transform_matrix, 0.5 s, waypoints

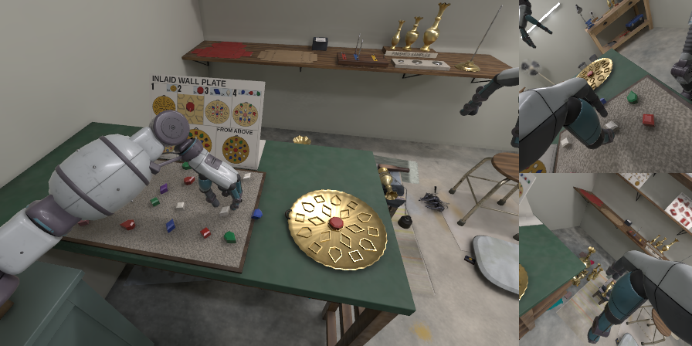R 643 -613 1140, 0 0 -100, 100 0 0, 119, tips 21 -13 152, 30 130 154, 6 130 155. L 663 41 911, 0 -3 -100, 31 95 -3, 17, tips 22 -32 153, 23 -84 155, 8 -54 93. Base. Camera 206 -9 1433, 74 -8 -67, -11 -99 0
right matrix: 0.000 1.000 0.001 0.643 1.000 0.000 0.000 -0.613 0.000 0.001 -1.000 1.140; gripper: 0.119; thumb: 0.021 -0.013 0.152; index: 0.030 0.130 0.154; middle: 0.006 0.130 0.155
left matrix: -0.951 0.310 0.005 0.663 0.310 0.950 -0.033 0.041 -0.015 -0.030 -0.999 0.911; gripper: 0.017; thumb: 0.022 -0.032 0.153; index: 0.023 -0.084 0.155; middle: 0.008 -0.054 0.093
base: 0.000 0.000 0.000

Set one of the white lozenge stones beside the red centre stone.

right matrix: 0.000 1.000 0.000 0.643 1.000 0.000 -0.001 -0.612 -0.001 0.000 -1.000 1.140
left matrix: -0.955 0.295 -0.001 0.663 0.295 0.955 -0.031 0.045 -0.009 -0.030 -1.000 0.892; index: 0.023 -0.083 0.155; middle: 0.009 -0.055 0.093
